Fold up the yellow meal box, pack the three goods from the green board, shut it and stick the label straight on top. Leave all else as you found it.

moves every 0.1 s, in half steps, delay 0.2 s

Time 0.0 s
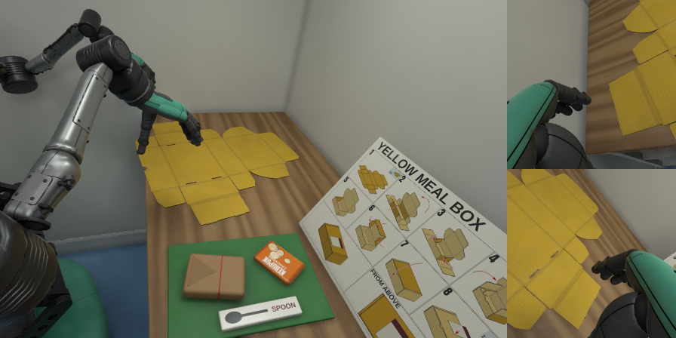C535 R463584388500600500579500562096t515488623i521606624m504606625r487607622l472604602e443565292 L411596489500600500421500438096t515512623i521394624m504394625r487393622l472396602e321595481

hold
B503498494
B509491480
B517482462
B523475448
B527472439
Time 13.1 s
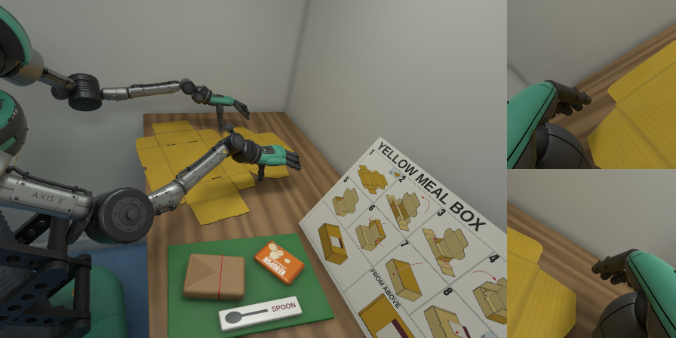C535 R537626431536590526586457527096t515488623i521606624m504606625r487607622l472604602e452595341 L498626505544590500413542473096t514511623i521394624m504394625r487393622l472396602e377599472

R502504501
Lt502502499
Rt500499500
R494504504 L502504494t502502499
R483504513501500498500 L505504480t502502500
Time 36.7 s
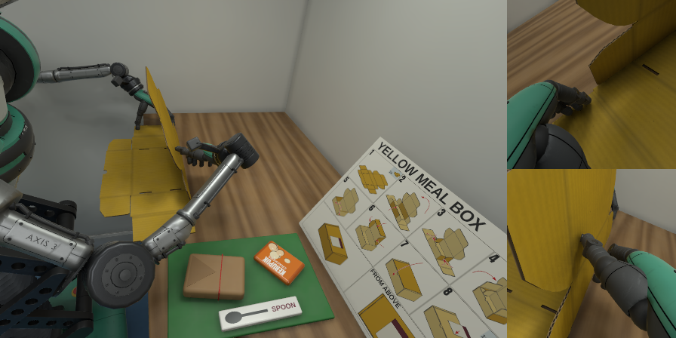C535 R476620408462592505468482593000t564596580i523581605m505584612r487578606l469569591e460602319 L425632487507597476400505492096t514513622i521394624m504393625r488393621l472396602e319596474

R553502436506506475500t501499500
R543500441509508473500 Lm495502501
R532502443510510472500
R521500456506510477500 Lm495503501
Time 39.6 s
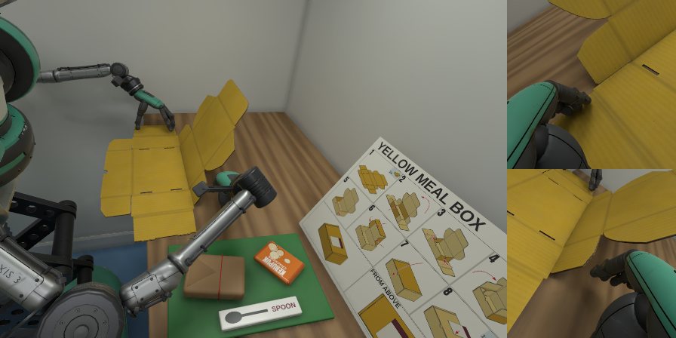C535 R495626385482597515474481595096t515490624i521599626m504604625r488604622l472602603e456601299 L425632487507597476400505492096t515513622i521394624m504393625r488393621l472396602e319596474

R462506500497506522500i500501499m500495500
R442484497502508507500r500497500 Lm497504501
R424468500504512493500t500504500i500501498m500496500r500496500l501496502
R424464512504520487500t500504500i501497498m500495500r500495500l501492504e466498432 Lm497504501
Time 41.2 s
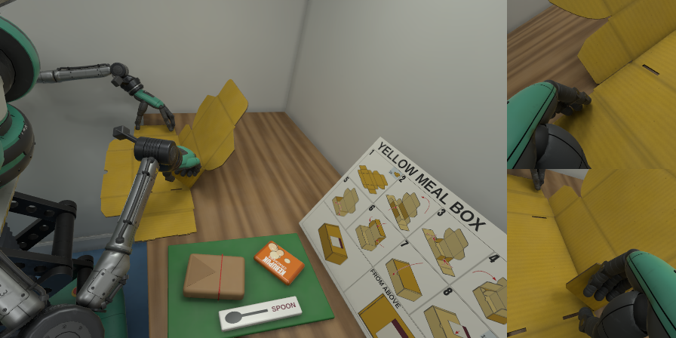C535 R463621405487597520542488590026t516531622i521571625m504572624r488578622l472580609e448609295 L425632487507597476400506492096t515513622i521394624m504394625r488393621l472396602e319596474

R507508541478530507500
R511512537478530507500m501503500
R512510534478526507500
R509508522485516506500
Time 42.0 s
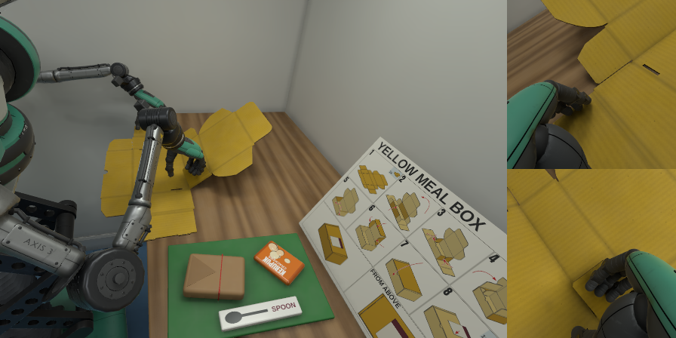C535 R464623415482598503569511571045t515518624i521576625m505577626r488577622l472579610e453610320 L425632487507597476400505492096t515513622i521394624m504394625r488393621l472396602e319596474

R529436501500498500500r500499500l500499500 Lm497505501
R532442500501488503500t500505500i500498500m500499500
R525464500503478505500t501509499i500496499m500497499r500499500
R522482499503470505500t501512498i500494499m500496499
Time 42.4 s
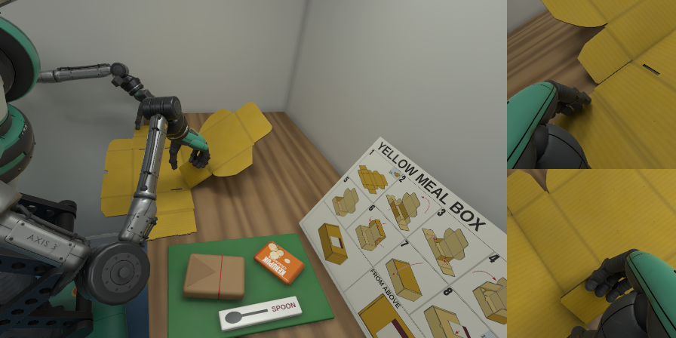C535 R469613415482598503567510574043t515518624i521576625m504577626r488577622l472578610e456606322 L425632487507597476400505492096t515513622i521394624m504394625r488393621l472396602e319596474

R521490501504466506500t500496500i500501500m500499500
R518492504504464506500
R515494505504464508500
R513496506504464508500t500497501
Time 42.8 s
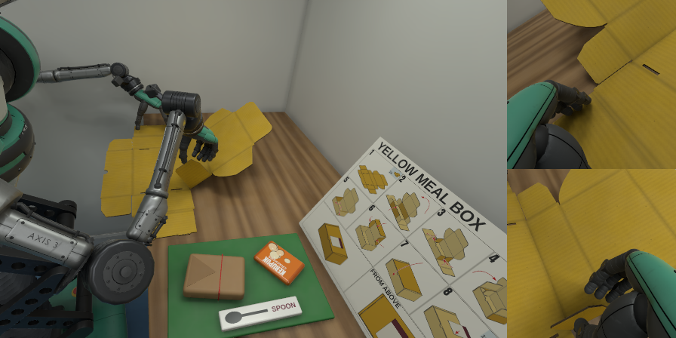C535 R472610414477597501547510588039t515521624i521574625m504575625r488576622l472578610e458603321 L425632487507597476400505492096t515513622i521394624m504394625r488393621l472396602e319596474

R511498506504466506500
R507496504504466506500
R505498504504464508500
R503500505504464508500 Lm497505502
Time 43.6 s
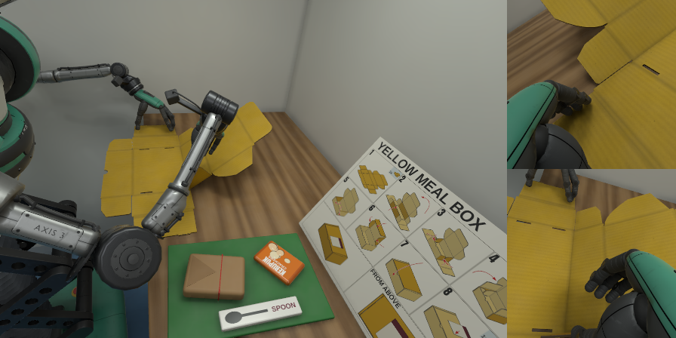C535 R473608413470595494497506600042t515518625i521575625m504575625r488576622l472578610e460600326 L425632487507597476400506492096t515513622i521394624m504394625r488393621l472396602e319596474

R487502502504468506500
R491502501503480505500
hold
hold
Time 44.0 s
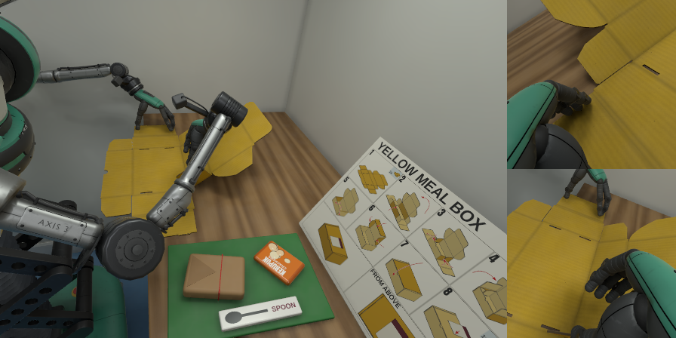C535 R470607413468594490475502597042t515518625i521575625m504575625r488576622l472578610e461599329 L425632487507597476400506492096t515513622i521394624m504394625r488393621l472396602e319596474

hold
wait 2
R504504508498500499500 Lm497505501
R503506510
hold
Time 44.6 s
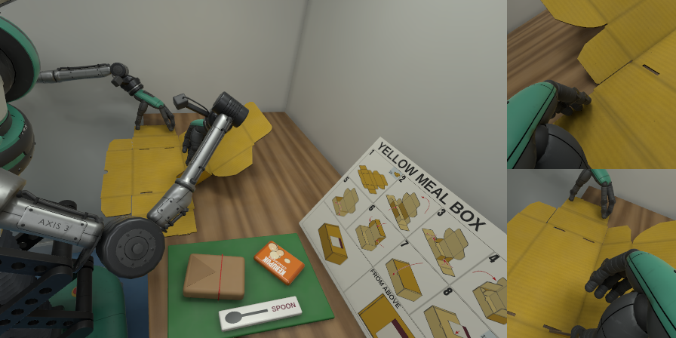C535 R470608413468594489474502597042t515518625i521575625m504575625r488576622l472578610e461599330 L425632487507597476400506492096t515513622i521394624m504394625r488393621l472396602e319596474

hold
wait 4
R508502494508486503500t500506500i500496501m500495500r500495500l500496500
R512506483513474504500
R511514480515468505500t500506500i500496500m500495500r500495500l500496500
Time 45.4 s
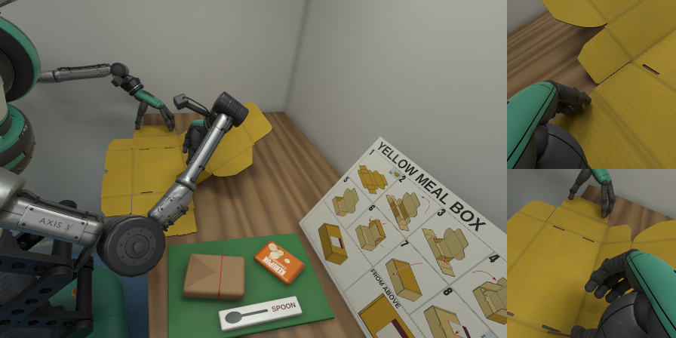C535 R470608413468594489474503597042t515518625i521575625m504575625r488576622l472578610e461599330 L425632487507597476400505492096t515513622i521394624m504394625r488393621l472396602e319596474

R505520485515468507500t500504499i500497499m500499500r500493500l501494500
R498528489513472506500t501515496i500492498m500496499r500493500l501493500
R491536490509478503500t500504500i501496500m500495500r500497500l500497500
R482546490506488502500i500497501r500496500l500495500
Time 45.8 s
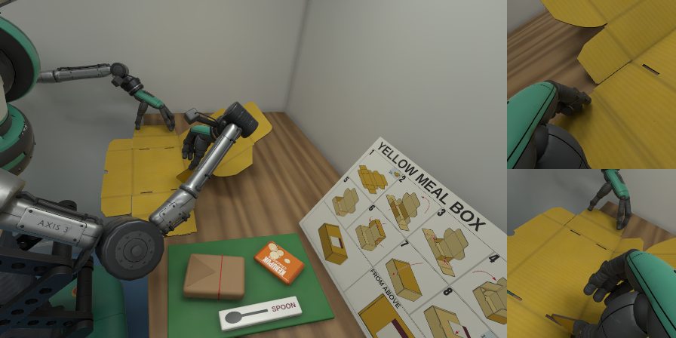C535 R472611409466594493453490587029t515526624i520569625m504570625r488568622l472571610e460600329 L425632487507597476400505492096t515513622i521394624m504394625r488393621l472396602e319596474

R479550493t499498502i500498501m500496501
R486534497t500501500i500499500m500499500
Rt501516495i500492497m500495498
R501502503t500501500i500498500m500499500
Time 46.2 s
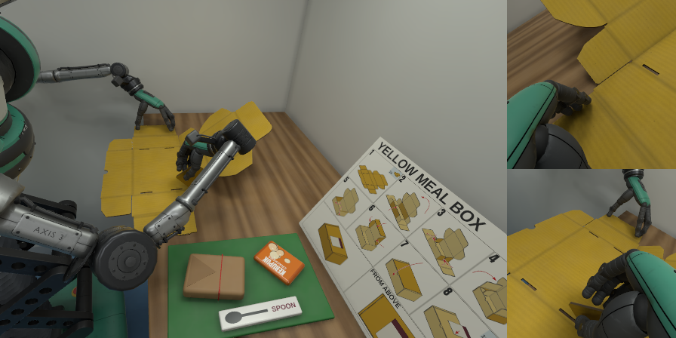C535 R468620406465594494446486583019t515530624i521564625m504564626r488563622l473565610e457605326 L425632487507597476400505492096t515513622i521394624m504394625r488393621l472396602e319596474

Rt500504499i500497500m500498500r500496500l500496500
Rt501511496i500494498m500497499l500495500
Rt503525489i499486495m500492497r500495500
Rt503525488i499486495m500492497l500498500
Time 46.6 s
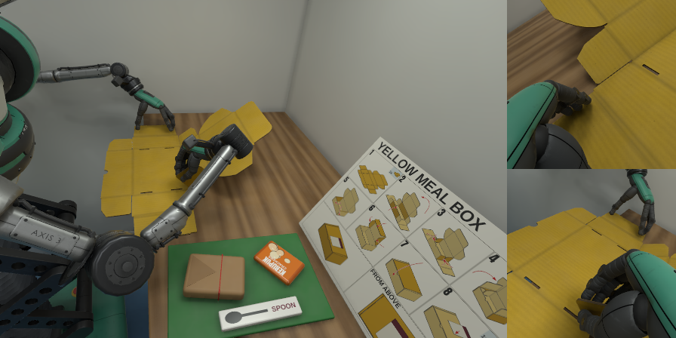C535 R468620406466594494446486583011t515536623i521561625m504562625r488562622l473564610e456605326 L425632487507597476400505492096t515513622i521394624m504394625r488393621l472396602e319596474

R500502506499500497500i499486495m500494498l500498500
R489506509500506487500i500483493m500495498r500498500l500498500
R475512511501514479500t502521490i500482493r500498500l500498500 Lm497505502
R473514512500520475500t502521489m501495498r500498500l500498500
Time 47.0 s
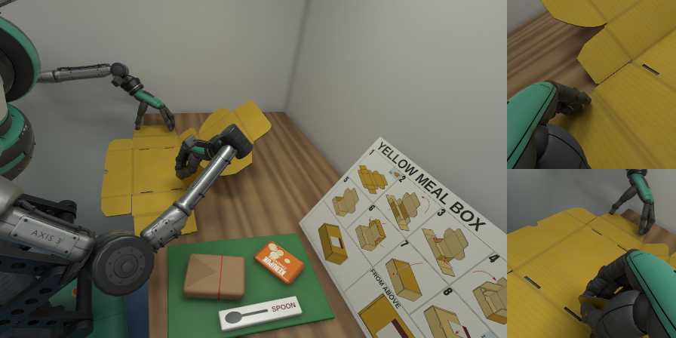C535 R467620406467594494447487584000t516545621i520558624m504556623r488557622l472559610e456606325 L425632487507597476400505492096t515513622i521394624m504394625r488393621l472396602e319596474

R477514513498522476500t501522489i499481493r500498500
R481514513499524478500i499480492m500494499l500498500
R481516513499526478500
R481518513501526479500
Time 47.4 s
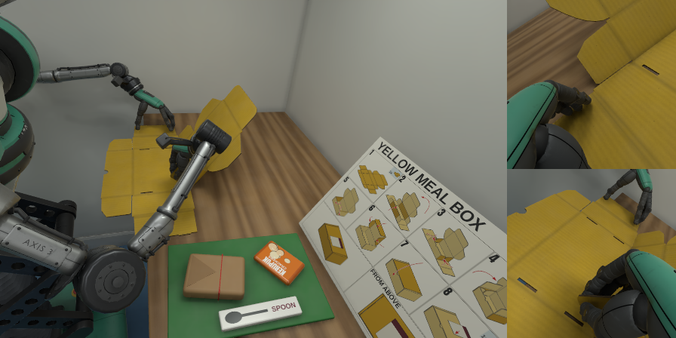C535 R463623408484599497458496591000t518544621i523558625m505554623r488554622l472556610e453610318 L425632487508597476401506492096t515513622i521394624m504394626r488393621l472396602e319596474

R482518515501526479500t499525487m501497498
R484520516502524482500
R486522516502524482500
R489524515502526482500 Lm498504501
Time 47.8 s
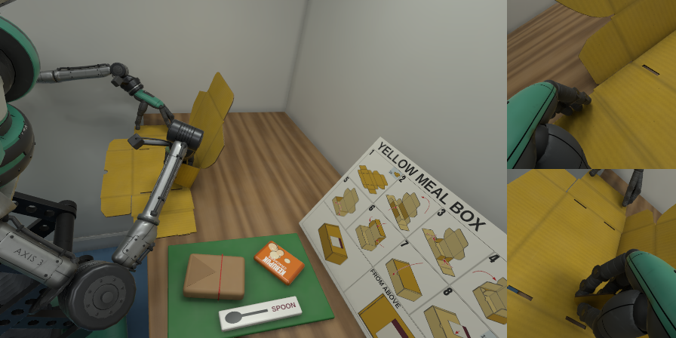C535 R460626410500600499477501597000t520543622i528556625m504553623r488554622l472555610e450612314 L425632487508597476401506492096t515513622i521394624m504394626r488393621l472396602e319596474

R490522516504524482500t498525487i492481490m500498499
R494516513503514491500
hold
Rt501522488i499480491m500495498
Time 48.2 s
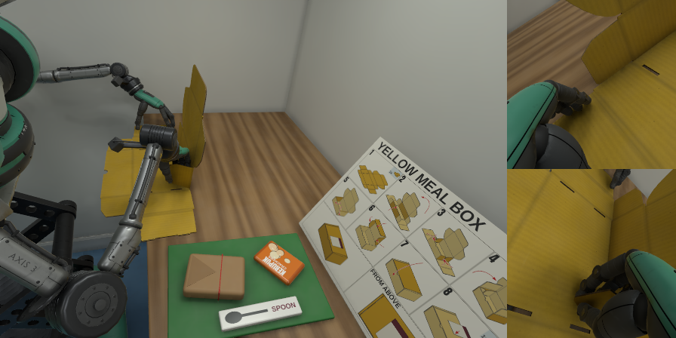C535 R459629412513599501493500600000t519544622i526557625m505553623r488554622l473555610e447615312 L425632487507597476401506492096t515513622i521394624m504394625r488393621l472396602e319596474

Lm498505501
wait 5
R505506504
R506506506 L499532502 B499500500
R510506508t502521489i500479490 L503532503 B498500500
R513506506 L505530504 B496500499
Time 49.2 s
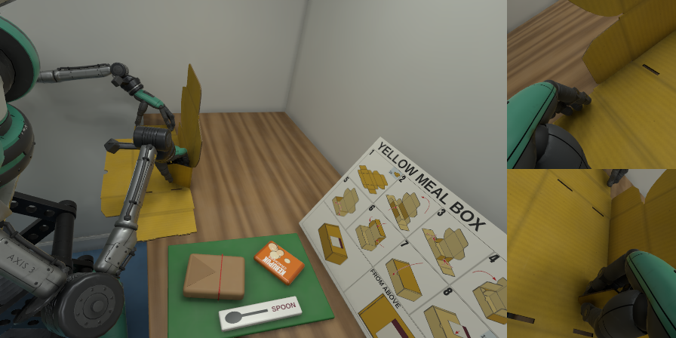C535 R458630412514599501495499600000t516545621i520558625m504555624r488554622l473555610e447615312 L425632487507597476400505492096t515513622i521394624m504393625r488393621l472396602e319596474

R515506507 L508530503 B495500499
R518506508 L511530504 B493501500
R520506509 L513530504 B492501500
R521506511 L515530507 B490501499
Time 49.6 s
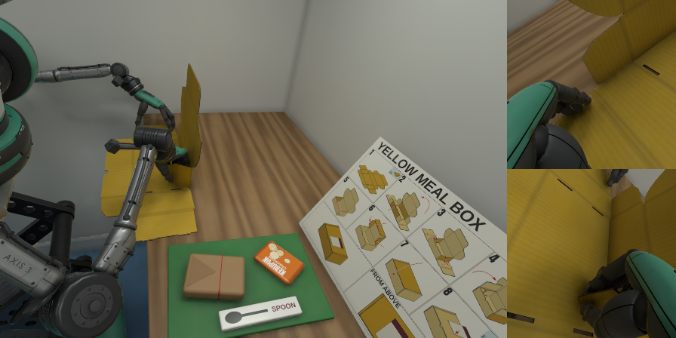C535 R458630412514599501495499600000t516545621i521558625m504555624r488554622l473555610e445615312 L425632487507597476401505492096t515514622i521394624m504394625r488393621l472396602e318595475

R523506512 L516530508 B489501499
R528506511 L520530509 B488501500
R529506514t501521490 L522530510 B488501500
R529506514 L524530510 B487501500
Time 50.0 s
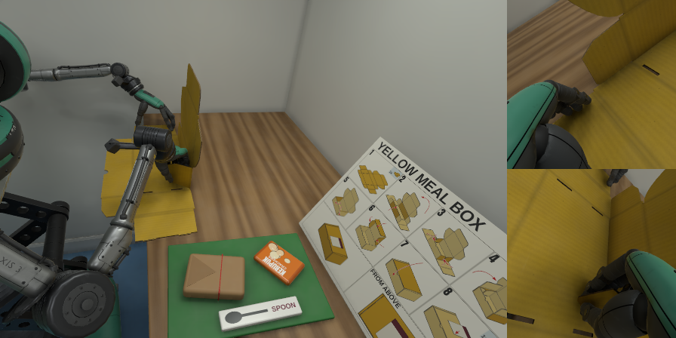C535 R458630412514599501495499600000t516545621i521558625m504555624r488554622l473555610e442614312 L425632487507597476400505492096t515514622i521394624m504394625r488393621l472396602e318594476

R531506515 L524530510 B485501499
R535508516 L526530511498498499500 B484501499
R535508516 L528530511m497504502 B484501499
R535508516 L530530512 B484501500
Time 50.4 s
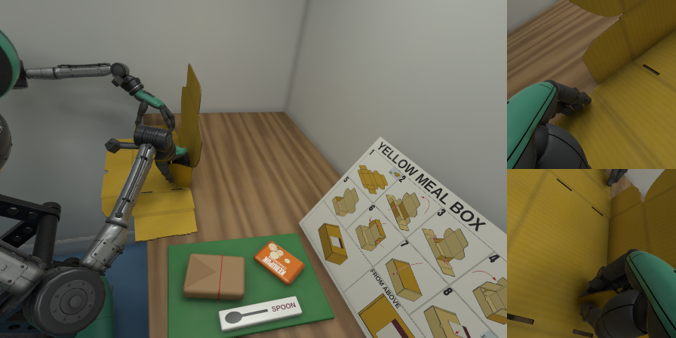C535 R458630412514599501496499600000t516545622i521558625m504554624r488554622l473555610e438612313 L425632487507597476400506492096t515513622i521394624m504394625r488393621l472396602e317592478

R537508515 L530530512 B483502499
R537508516497498501500 L529532514498498499500 B483502499
R539508517 L531532515 B483502499
R539508517 L531532514 B483501500
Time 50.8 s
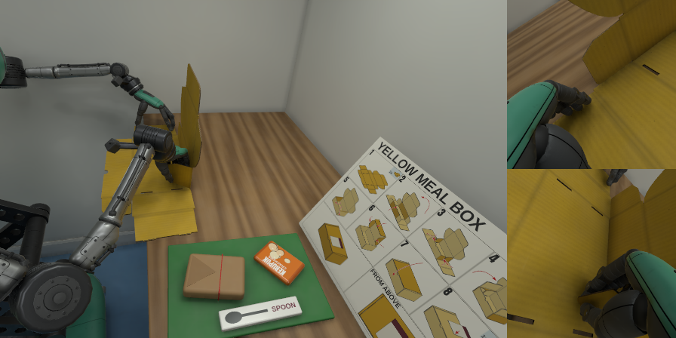C535 R458630412514599501496499600000t516545622i521558625m504554624r488554622l473555610e433611313 L425632487508597476400506492096t515513622i521394624m504394626r488393621l472396602e317593478

R539508517 L531532514m497504501 B483501500
R537508516t500521489i499478489 L531532514498498499500 B483501499
R537508516 L532532513 B483502499
R535508516 L530532512 B483502499
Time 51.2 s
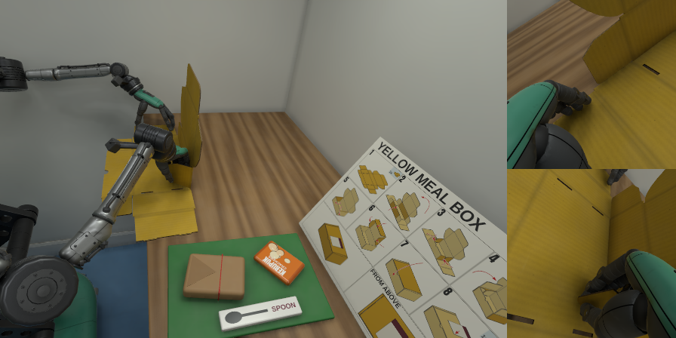C535 R459629412514599501495499600000t516545622i521558625m504554624r488554622l473555610e428608315 L425632487508597476401506492096t516513622i521394624m504393626r488393621l472396602e318595476

R533508515 L528532511m497504500 B484501499
R534508513 L525532513 B485501499
R532506512 L526532511 B486501500
R529506514 L524532510 B487501500
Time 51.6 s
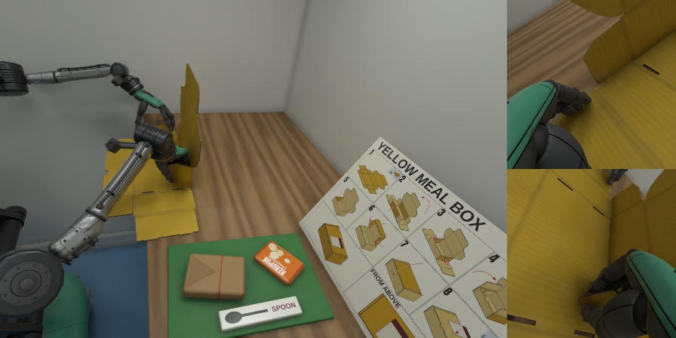C535 R458630412514599501496500600000t515545621i518558625m504555624r488554622l473555610e423606316 L426632487508597475401506492096t516513622i521394624m504393625r488393621l472396602e319597474

R527506513 L522532509m497505501 B488501500
R525506512 L520532509 B489501499
R522506511498498499500 L516532509 B490501499
R520508511t502520490m500494497 L514532509 B491501500
